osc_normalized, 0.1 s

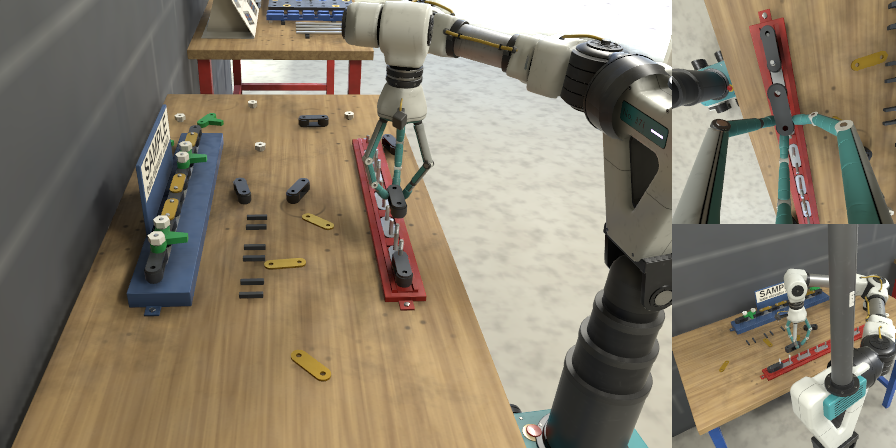R 421 -168 111, -1 1 -100, 67 -74 -1, 22, tips 0 -16 199, 16 10 199, -15 9 199. Base. Camera 713 795 666, -16 -83 -53, -98 17 3

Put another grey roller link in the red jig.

[-0.001, 0.002, -0.009, 0.000, 0.000, 0.000, 0.92, 0.000, 0.000, 0.000, 0.000, 0.000, 0.000, 0.000, 0.000, 0.000, 0.000, 0.000, 0.000]
